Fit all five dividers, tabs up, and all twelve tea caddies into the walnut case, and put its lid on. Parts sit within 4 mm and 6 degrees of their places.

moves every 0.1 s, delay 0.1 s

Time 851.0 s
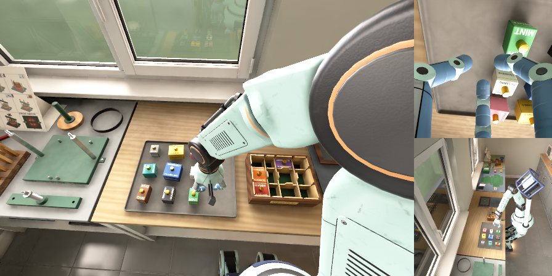C555 R498652307501600501410500543030t500477647i520512647m480512646e531517270 E503554

R479511494
R490508497
hold
hold
hold
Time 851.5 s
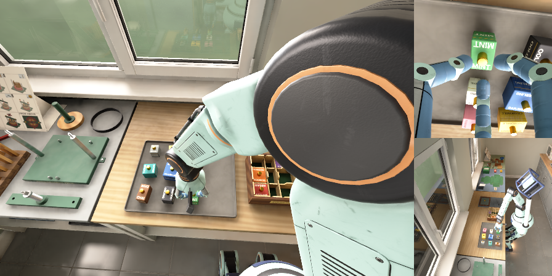C555 R487655303500600500411500545030t500477647i520512647m480512646e524521272 E503554

R500506501500501500500
R500513500500502500500t500506500i495497500m504497500
R499514500
R500512500t500506500i495497500m504497500
R500507500t500506500i495497500m504498500
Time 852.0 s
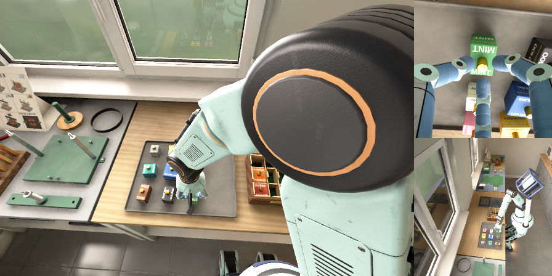C555 R486659303500600500412500547023t500482647i517510647m483510647e522523274 E503554

Rt500506500i495497500m504498500
Rt500506500i495497500m504498500
Ri494497500m505497500
Rt500506496i492495495m507496496
Rt500516490i480488486m520489487
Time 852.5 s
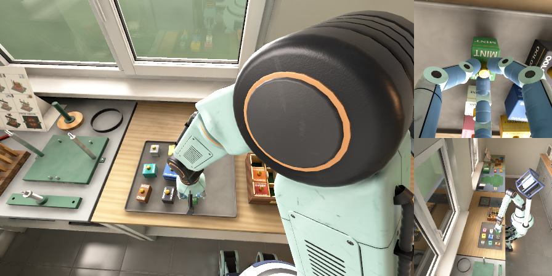C555 R486661303500600500412500547011t500488648i512507648m486508647e521524276 E503554

R500499500t500525483i470483474m530483475
R500489500t500526482i468482472m531482473
R502478500t500525483m531482474
R512467501
R524460501
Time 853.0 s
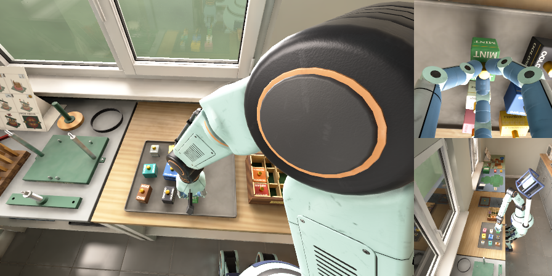C555 R487656303500600500411500547007t500490646i510506646m488507646e524521273 E503554

R540466501t500524484
R553478502
R559490503
R561497503
R560500502
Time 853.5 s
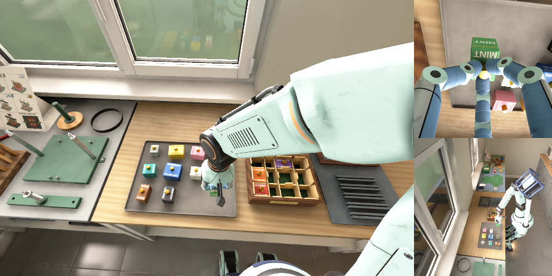C555 R510642305499600500412499547007t500490646i510506646m488507646e542511260 E503554

R562501503
R562501503500499498500
R562501503
R559501502
R555501502
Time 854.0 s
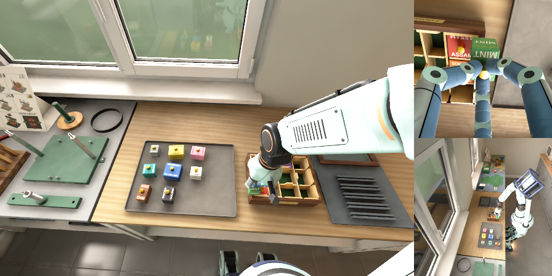C555 R543642306499600500411499546007t500490646i510506646m488507646e551509255 E503554

R542503502
R528505502
R513504501
hold
hold
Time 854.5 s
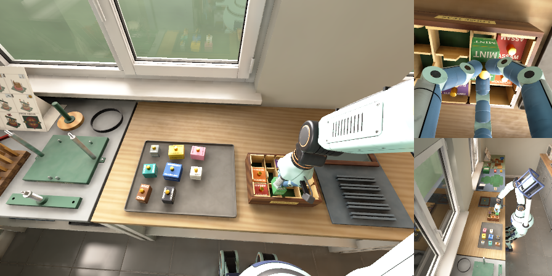C555 R563643307500600500411500546007t500490646i510506646m488507646e555510257 E503554

hold
R501502500500501501500
R502505499501502502500
R501510499
R500514499
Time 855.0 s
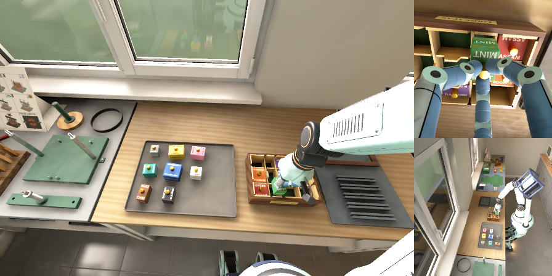C555 R563644307499600501412499547007t500490646i510506646m488507646e555510258 E503554

R500518500
R500521500
R500522500
R500520500m532484474
R500517500
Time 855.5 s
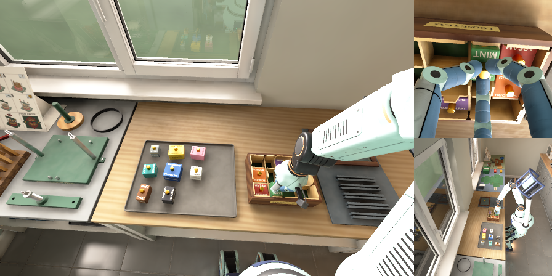C555 R563653307499600501412499547007t500490646i510506646m488507646e557514268 E503554

R500513500t500518489i474486481m525487482
R500507500t500506497i490495495m509495495
Rt500499500i501500500m499500500
Rt500497500i503501500m497501500
Rt500496500i504502500m496502500
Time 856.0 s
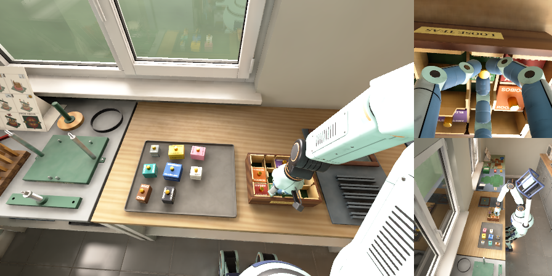C555 R563661307499600501412499547010t500489646i512506647m487508646e558517274 E503554

Rt500494500i505503500m496502500
Ri503503500m497502500
Rm500501500
Rm501500500
hold
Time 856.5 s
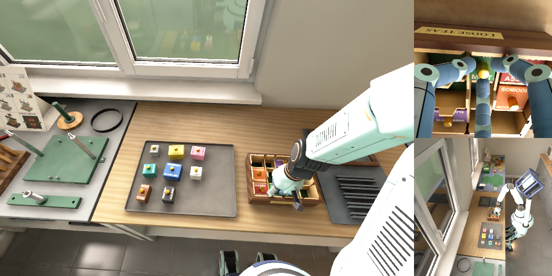C555 R563660307499600501412499547022t500482646i516510647m483510646e558517274 E503554

hold
R497488501500499501500t500499500
R491477503500497501500t500495500i504502499m497502500
R471478508500490500500i504502499
R450485514500482499500i503501500
R438493518500475499500
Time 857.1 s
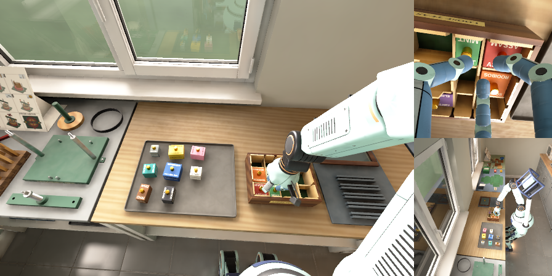C555 R554653309499600501407498538028t500477646i519511646m481511646e555514268 E503554

R434498519500471500500
R434500519500469501500
R436500518500469501500
R435501519500469500500
R434501519500470500500
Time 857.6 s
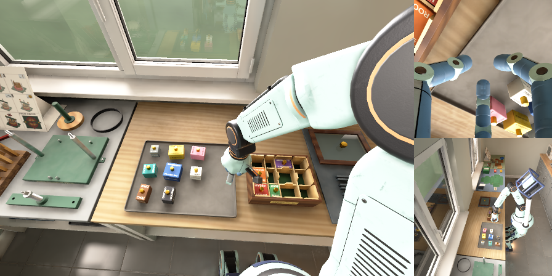C555 R519651319500600500401500483030t500477646i520511646m480512646e542517273 E503554

R434502518500472501500
R440505517500476501500
R457509512500485501500
R473512508500492501500
R488508504
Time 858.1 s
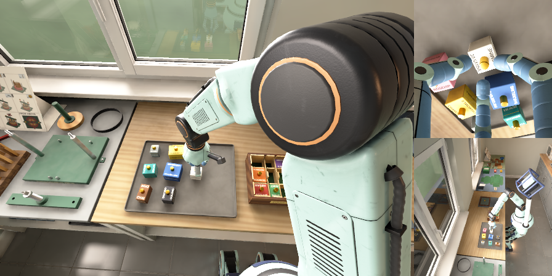C555 R490654327501600500417501445030t500477646i520511646m480512646e526526281 E503554

R497503501501499501500
hold
hold
R501506500
R501512499t500504500i496498500m504498500
